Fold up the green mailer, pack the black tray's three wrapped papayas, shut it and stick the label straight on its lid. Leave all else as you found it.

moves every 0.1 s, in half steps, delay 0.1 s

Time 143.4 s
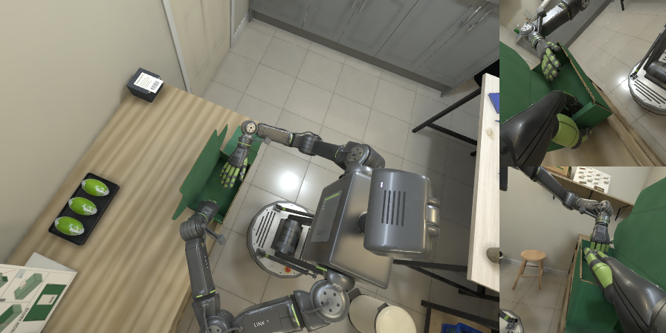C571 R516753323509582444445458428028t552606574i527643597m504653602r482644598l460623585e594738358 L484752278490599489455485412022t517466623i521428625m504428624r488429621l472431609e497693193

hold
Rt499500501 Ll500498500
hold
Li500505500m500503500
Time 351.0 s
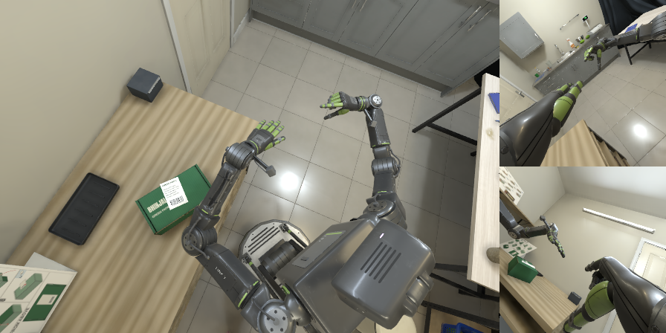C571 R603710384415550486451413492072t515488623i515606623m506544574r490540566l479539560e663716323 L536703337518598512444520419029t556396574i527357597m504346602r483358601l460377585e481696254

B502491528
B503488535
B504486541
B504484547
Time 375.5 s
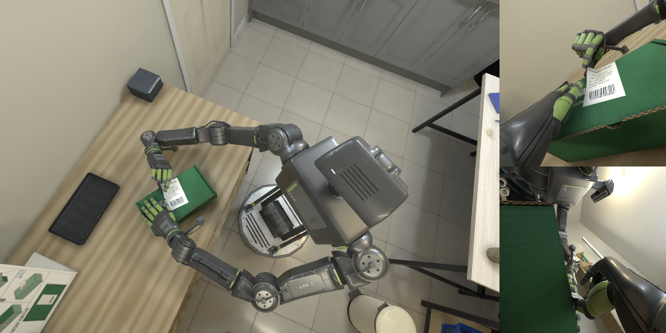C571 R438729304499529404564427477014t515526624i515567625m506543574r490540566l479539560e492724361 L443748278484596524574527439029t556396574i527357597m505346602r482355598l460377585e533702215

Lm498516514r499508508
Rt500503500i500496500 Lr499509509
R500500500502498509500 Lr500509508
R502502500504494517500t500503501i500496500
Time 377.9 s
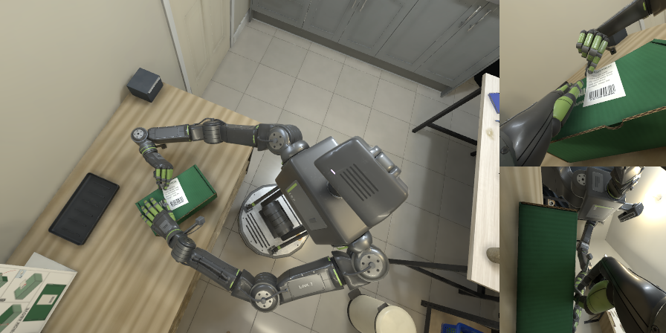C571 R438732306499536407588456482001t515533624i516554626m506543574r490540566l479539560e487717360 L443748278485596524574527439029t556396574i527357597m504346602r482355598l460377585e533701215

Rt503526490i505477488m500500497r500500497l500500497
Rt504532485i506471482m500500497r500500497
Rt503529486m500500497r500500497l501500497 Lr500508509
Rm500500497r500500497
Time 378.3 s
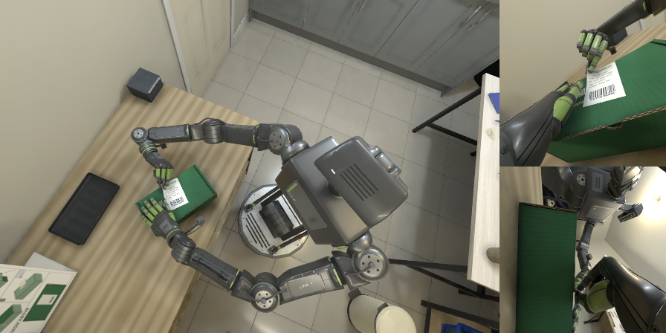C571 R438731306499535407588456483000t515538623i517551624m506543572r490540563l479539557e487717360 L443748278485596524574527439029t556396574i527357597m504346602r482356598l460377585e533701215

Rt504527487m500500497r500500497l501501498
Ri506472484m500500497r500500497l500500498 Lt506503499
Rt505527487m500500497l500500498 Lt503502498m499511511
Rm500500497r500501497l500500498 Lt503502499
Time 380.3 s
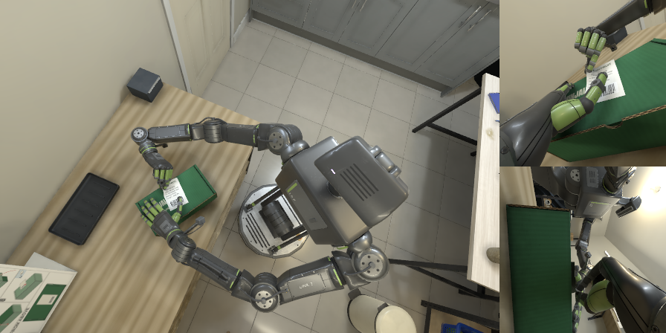C571 R438730305500541409584451478000t514539623i517550624m506545563r490543556l478542551e488717361 L443749277485596524574527439067t602433561i527357597m505345601r483354597l460377585e533701215

R504486491511510488500 Lt505505493
R504486493509510488500t507528486i505475485 Lt505506495
R502484492509508488500 Lt505507496
R502484492511508488500t507529486i505477487 Lt505507496
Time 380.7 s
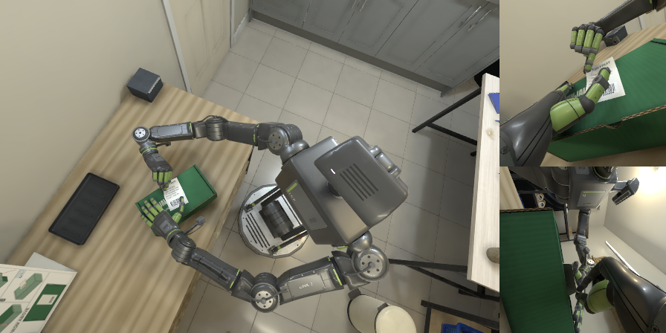C571 R439729303499550413577445468000t514538623i518547623m506545563r490543556l478542551e490718365 L443749277485596524574527439073t609440551i527357597m505345601r483354597l460377585e533701215

R501482494509508490500 Lt504507496
R501486496506506493500t506530485i504479488 Lt503505497
Lt502503498
Lt501500499
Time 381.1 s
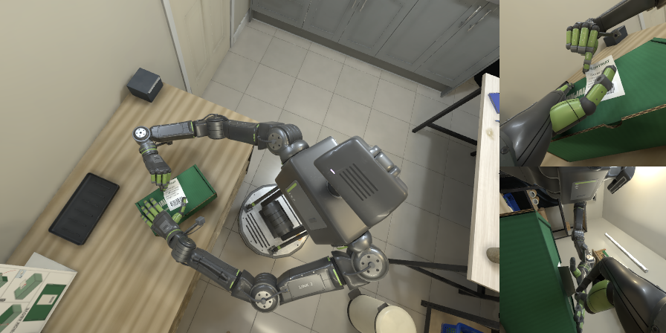C571 R439728302500555417571441461000t515537624i518546623m506545563r490543556l478542551e490718366 L443749277485596524574527439081t613447547i527357597m505345600r483354597l460377585e533701215

hold
Lt499500500
L509526496t500501500
R502492500 L509530496t500501501
R502490500i504481488 Lt499499502
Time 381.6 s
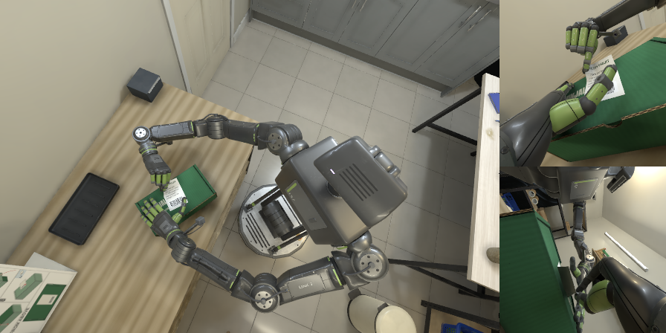C571 R439728302500555416571441461000t515537624i518546623m506545563r490543556l478542551e490718366 L443749277485596524574527439081t613447546i527357597m505345600r483354597l460377585e533702215

R502490500 Lt500499501m499509510r499508508
R500488500 Lt500499501
R502488500t507532484i504482489
R502488499 Lt500501499
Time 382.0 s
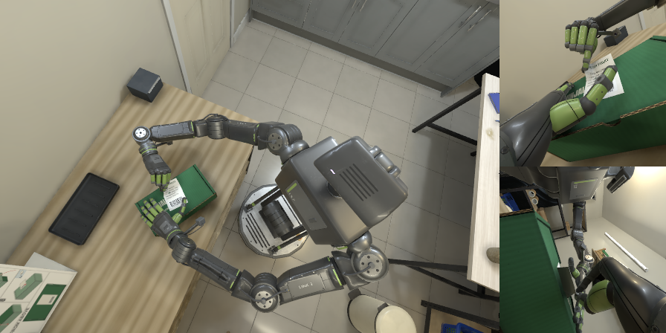C571 R439727302500555416571441462000t515536624i518545622m506545563r490543556l478542551e490718366 L443749277484596524574528439082t614447547i527356596m505344599r483353595l460377585e534702215

R504488501i504483490 Lt501502498
R504488501
Lt500500499
hold
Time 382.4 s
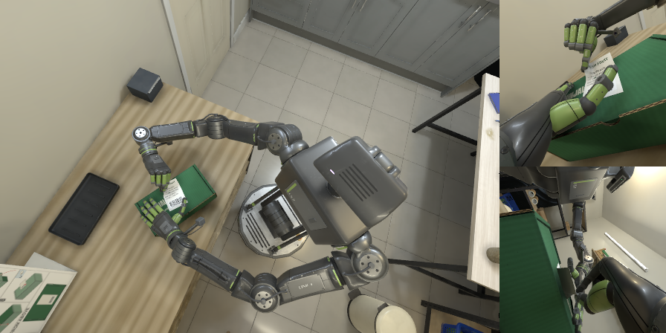C571 R440726302500555416571441462000t515536624i518545622m506545563r490543556l478542551e491718366 L442749277484596524574528439083t614448546i527355595m505344599r483353595l460377585e534702215

Lt500500501
R501492502i503484491 Lt499499501
R501496502
R501502504 L513520499t500500499
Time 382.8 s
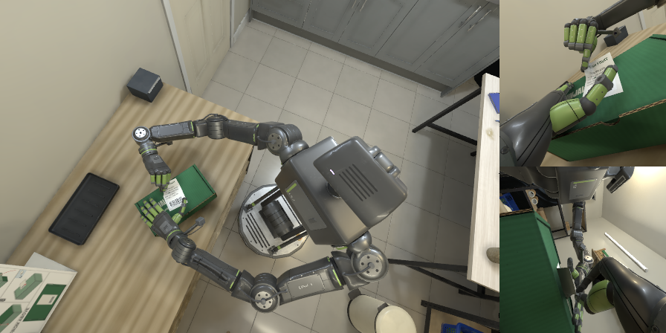C571 R440726302500555416571441462000t515536624i518545622m506545563r490543556l478542551e491718366 L442749277484596524574528439082t614447547i527355595m505344599r483353595l460377585e534702215

R501506504 L511502498t500500501
R499506504t508533483 L509484496491502487500e486466507
L507476496490502491500t500499501
R504504501502500500500i503481489 L505478495491502496500m500506506r501504505
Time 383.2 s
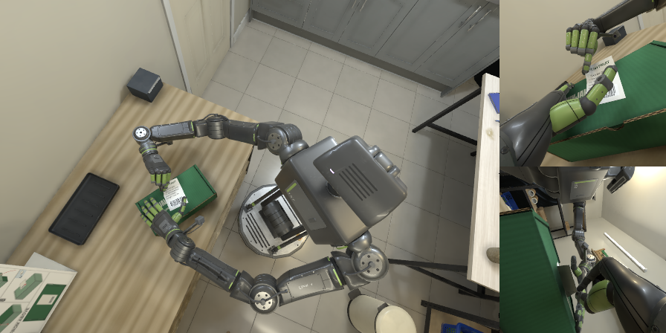C571 R439727302499554416571441462000t515538623i518547623m506545563r490543556l478542551e491718366 L443746277487597521574524437078t613447547i527357597m504350606r482360602l460377585e532698214

L504488499487502503500t500501500m500503503r500501502
L505496503482500514500t500501499m500503503r500501501
R504500499 L504500507476500523500t501501499m500502502
L505502512471500526500t500500499
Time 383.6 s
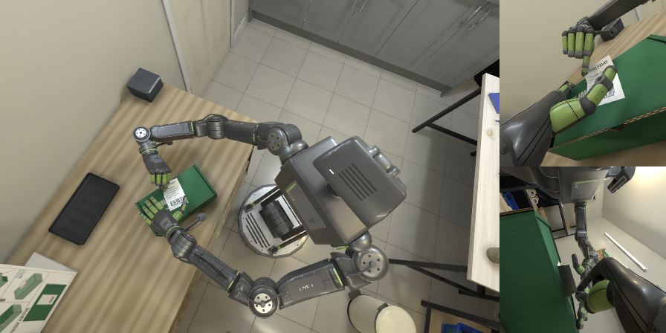C571 R439728302499554416572442462000t515538623i518547623m506545563r490543556l478542551e491718366 L443745277480597511573522435078t614447547i527357597m504353609r482361605l460377585e532695213

L505502512476500523500t500500501
L504502507484500517500t500501500
Rt510531483i504481489 L502504500t500501500
L502510499496500501500
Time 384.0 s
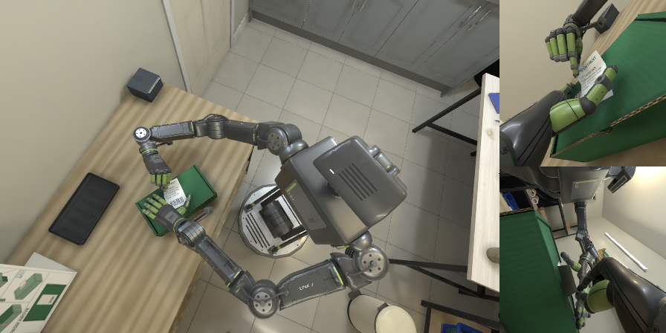C571 R439728302499554416572442462000t514538623i518547623m506545563r490543556l478542551e491718366 L442746278466594497569523431078t614448547i527357597m503353609r482362605l460377585e532693213

L502518499t499499501e501522513
Ri504482490 L502524499498502500500e505532512
L502534499t499498501e507534514
L502538499t500499500i501501501m503505505
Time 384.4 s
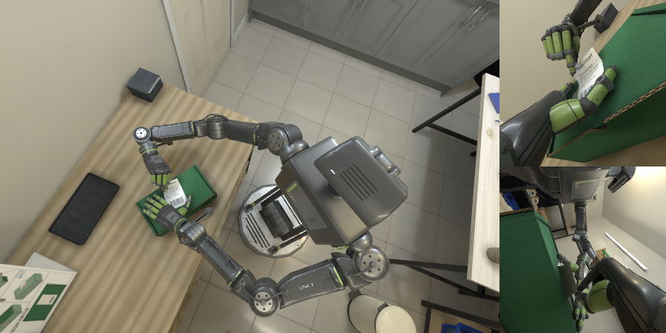C571 R439728302499555416572442462000t515538623i518547623m506545563r490543556l478542551e491718366 L442748278463593498568525431080t613447547i526355595m501349605r482362605l460377585e533696213

L504534499t502505500m503506506
L502530499t502506501
hold
hold
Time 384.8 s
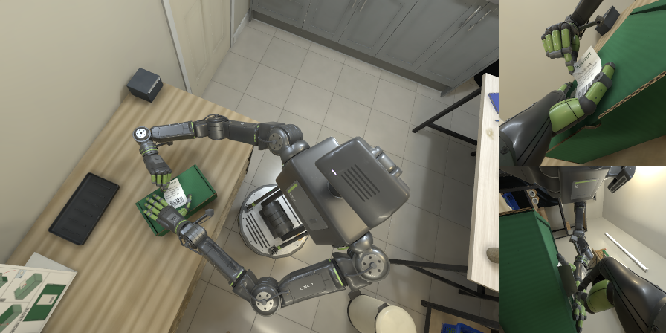C571 R439728302499555416572442462000t514538623i518547623m506545563r490543556l478542551e491718365 L442749278462592501567528432080t613446542i525353593m501347602r482360603l460377585e534700213

R500496500 L503526495483500496500
R500492500 L501526494478502499500
R500490500 L501526494
R500490502t511532483i504483491
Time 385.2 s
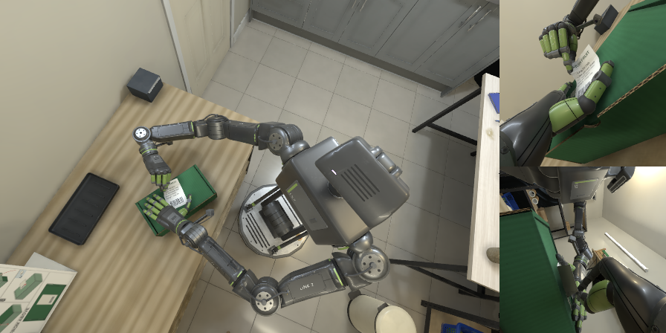C571 R439727302500555416572442462000t515538623i518547623m506545563r490543556l478542551e490718365 L442749278460592498566528430079t613445539i525353592m501347602r482361603l460377585e534700213

R501490502
R502490500
R500490500
R500492502
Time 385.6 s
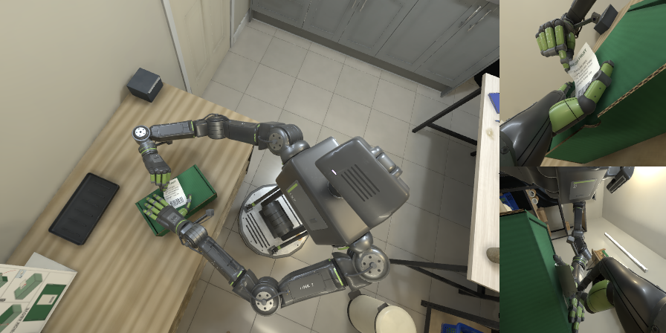C571 R439726302499555416572442462000t515538623i517547623m506545563r490543556l478542551e490718366 L442749278460592498566528430079t613445539i525353592m501347602r482361603l460377585e534700213

R500494502
hold
hold
hold
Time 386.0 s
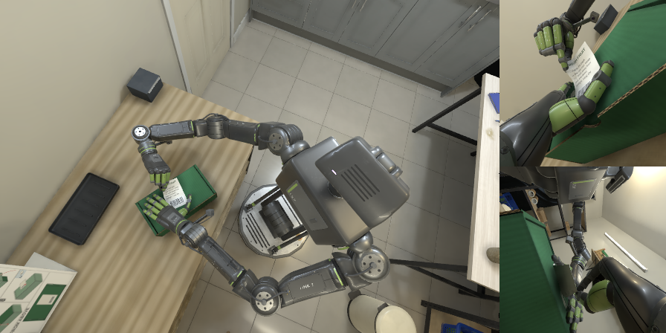C571 R439725302500555416572442462000t515538623i517547623m506545563r490543556l478542551e490717366 L442749278460592498566528430079t613445539i525353592m501347602r482361603l460377585e534700213

R502494500502502499500
R502490499503504497500
R502486499505504497500e503492515
R502486500505504495500
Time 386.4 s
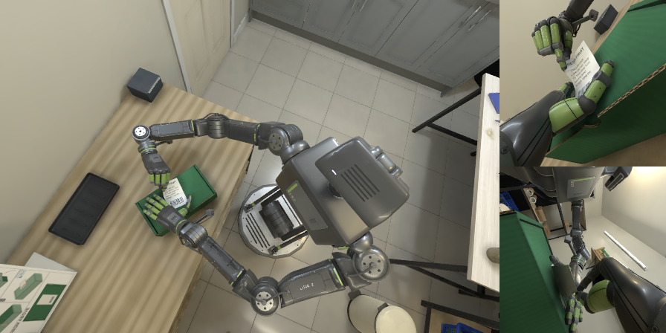C571 R439724301499556417570441460000t515538623i517547623m506545563r490543556l478542551e490717366 L442749278460592498566528430079t613445539i525353592m501347602r482361603l460377585e534700213

R502486500505504495500
R502486500505504495500
R501486502505504497500
R501484502505504497500
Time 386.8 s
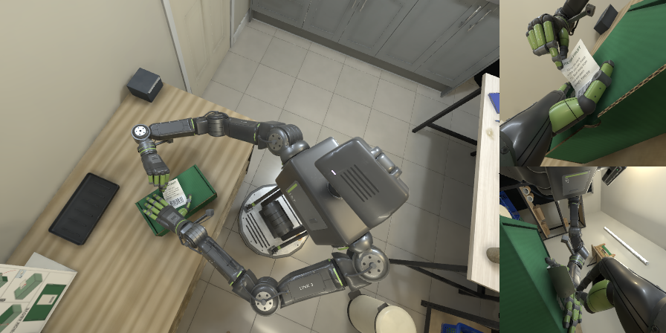C571 R440722301499559419567440456000t515538623i517547623m506545563r490543556l478542551e491716368 L442749278460592498566528430080t613445539i525353592m501347602r482360603l460377585e534700213

R502486500505504495500
R503490497503504495500
R501492496
hold
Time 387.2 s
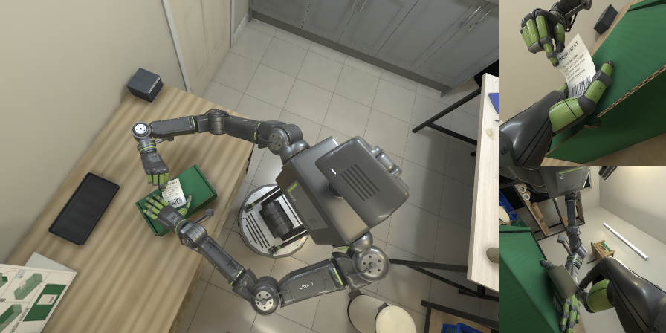C571 R440719301499561421564440452000t515540623i517548624m506545563r490543556l478542551e491715370 L442749278460592498566527430080t613445539i525353592m501347602r482360603l460377585e533700213

hold
hold
R502496500
R501490502
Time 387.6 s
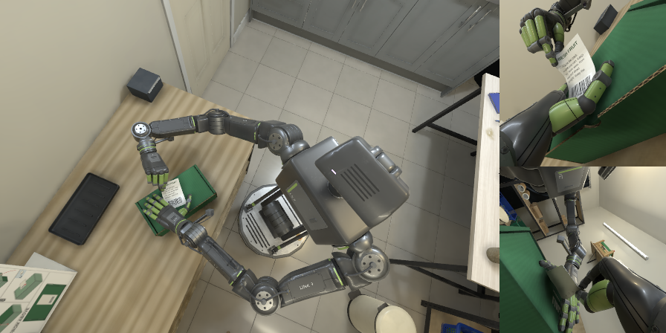C571 R440719301499561421564439452000t515540623i517548624m506545563r490543556l478542551e491715370 L442749278460592498566527430080t613445539i525353592m501347602r482360603l460377585e533700213

R500488502
R500486502
R500488502
R501488502 L505524495
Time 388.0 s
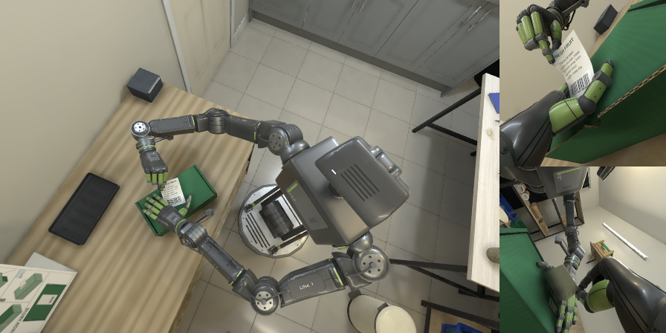C571 R440717301499561421564439452000t515540623i517548624m506545563r490543556l478542551e491714370 L442749278460592498566527430080t613445539i525353592m501347602r482360603l460377585e533700213

R502492500 L507506498493498488500
L509486498498496483500
L508474500502496482500
L513468499506496483500t500502502
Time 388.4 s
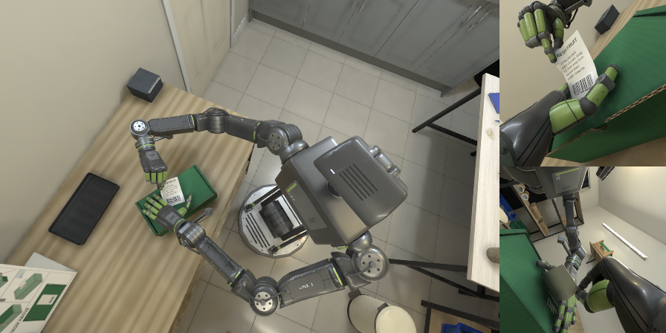C571 R439716302499561421564439452000t515540623i517548624m506545563r490543556l478542551e490714371 L442747278466594500569524432083t615450545i527356595m503349605r482361604l460377585e533698213

L523468491510496484500t500501501
Rt511531482 L531474481512496486500
L546480462513498487500
L562484447513498487500e536498428
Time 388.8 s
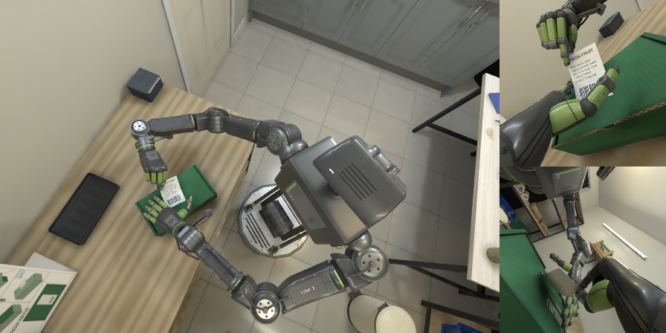C571 R440716302499561421564439452000t516540623i517549624m506545563r490543556l478542551e491714371 L449742274478597508574522436081t615452546i527356596m504354610r482361604l460377585e535696206

R511498498502496500500 L573486437513498489500e546498419
R517498496502492500500 L575486438513500489500
R522496495500488500500 L568488447511500490500
R522496495500488500500 L563492462508500492500
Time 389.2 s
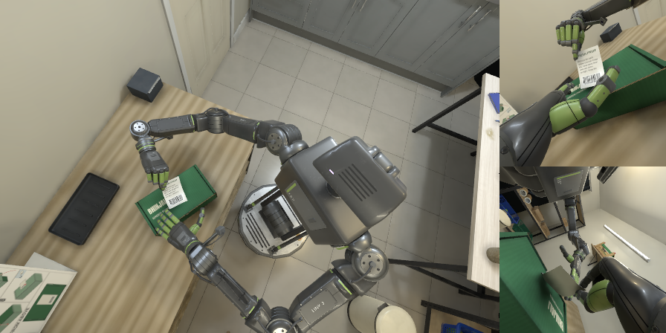C571 R442716301502562421566440454000t516540622i517549624m506545563r490543556l478542551e491714371 L462739263485598516576522439081t615452546i527356596m504354610r482361604l460377585e544696192

R521498497500490500500 L559494479506502491500
R519498496500490500500 L559494496506502493500
R513498497t510529484i505479489 L561496511505502495500
L560498517
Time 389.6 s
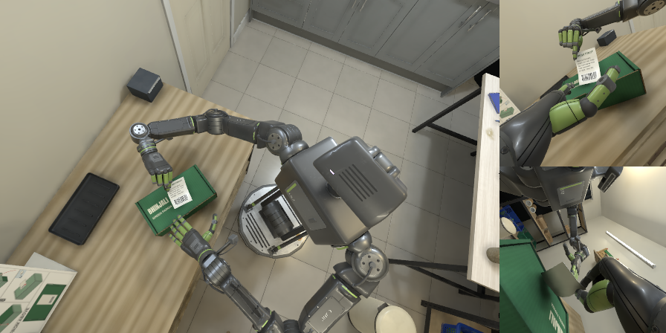C571 R446716300508562422569440460000t518542622i517550624m506545563r490543556l478542551e490714370 L475738260490597520577521439081t615452546i527356596m504354610r482361604l460377585e552697183

R504498499t506526485i505477487 L540498512502502499500
Rt493516492i506473484
Rt489507498i504481489
Rt489501502i502490495m500501499
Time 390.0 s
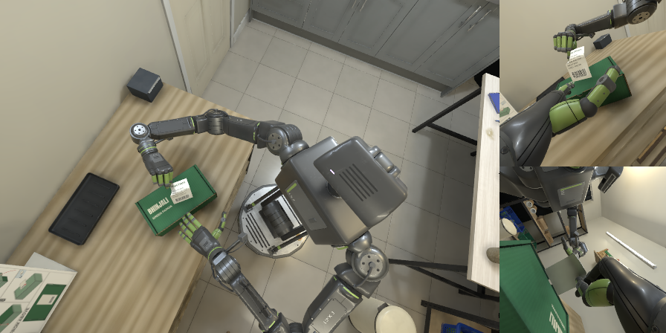C571 R446716300508562422569440460000t530559614i519537618m506545563r490543556l478542551e490715370 L482738262491597522576521439081t615452546i527356596m504354610r482361604l460377585e556698181

Rt488497503i501495498l500500499 Lt503510498m501493492r500494493l500498497
Ri501493496 Lt499498501
Rt487497503i502491495 L504496501t491481507
Rt487498502i502490494 Lt491479507m500498498l499497497
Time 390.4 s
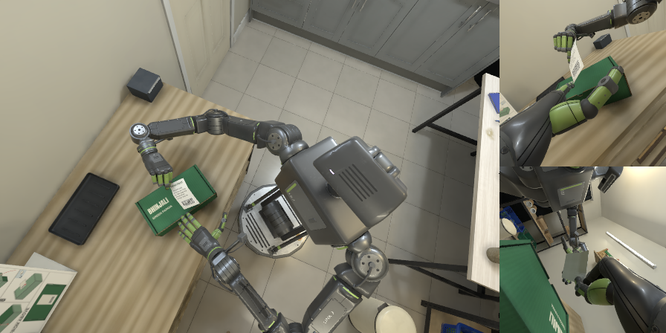C571 R446716300508562422569440460000t531559614i519540620m506546562r490543556l478542550e490715370 L481738262491597522576521439086t615454546i527356596m505348603r482356598l460377585e556698181

Rt487499502 Lt490481507
Ri502489494 Lt495491503l499499498
Rt487500501 Lt499497501l500502502
Rt487501500i503488493
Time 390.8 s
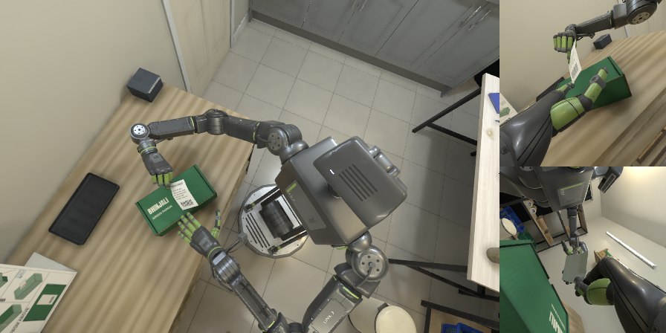C571 R446716300508562422569440460000t532559615i519540620m506546562r490543556l478542550e490715370 L481738262491597522576521439065t605432554i527356596m505347602r482356597l459375582e556698181

Rt487502499i503487492 Lt502503499
Rt487503499 Lt503504499
Ri503487492
Rt487504499i503487492 Lt502502499
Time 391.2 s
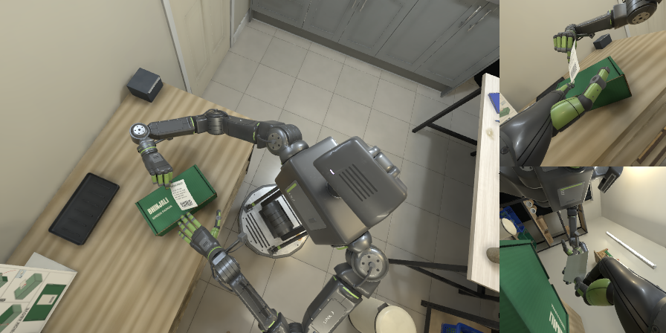C571 R446716300508562422569440460000t532558615i519539620m506546562r490543556l478542550e490715370 L481738262491597522576521439069t609436553i527356596m505347602r482356597l460377585e556698181

Rt487505498i503486491 Lt502502499
L498500491t502502499
Rt487506497i503485490 L478514456498502501500t502502499
Rt488506497 L453532421t502503501
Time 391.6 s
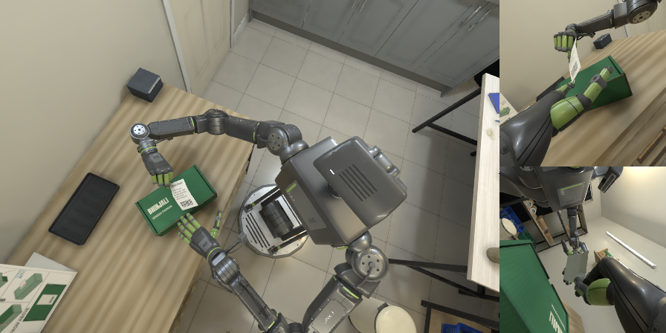C571 R446716300508562422569440460000t532558614i519539620m506546562r490543556l478542550e490715370 L481739261491597522576521438071t610438552i527356596m505347602r482355597l460377585e556698181

L438564423501502504500t501503502
Ri503485490 L436586450502502507500t500503504e489542530
L453576482501502506500t500502504
L470546505t499500503
